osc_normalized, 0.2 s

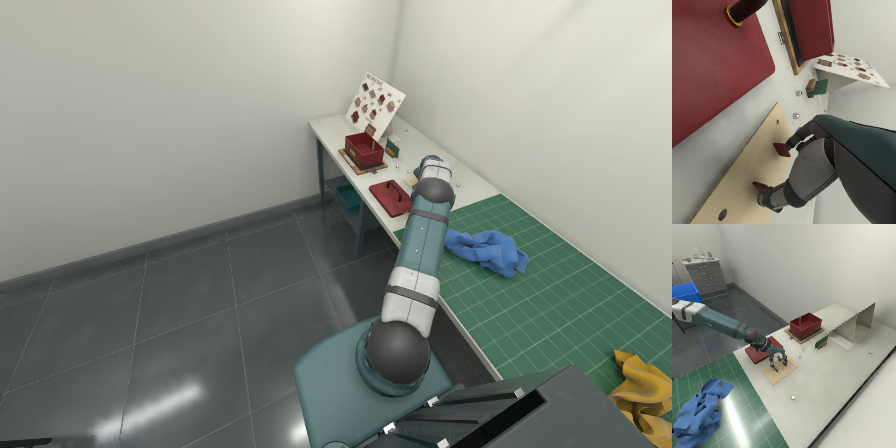R 622 -571 27, -13 -52 -85, 99 -12 -7, 41, tips 15 7 125, 15 82 125, 6 44 67. Base. Head -23 49. Camera 12 142 712, 60 -25 -76, -39 -92 0

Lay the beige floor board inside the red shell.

[-0.042, 0.038, 0.151, 0.000, 0.000, 0.000, 0.45, 0.000, 0.000, 0.000, 0.000, 0.000, 0.000, -0.001, 0.000, -0.015, 0.000, 0.000, 0.000, 0.000, 0.000]
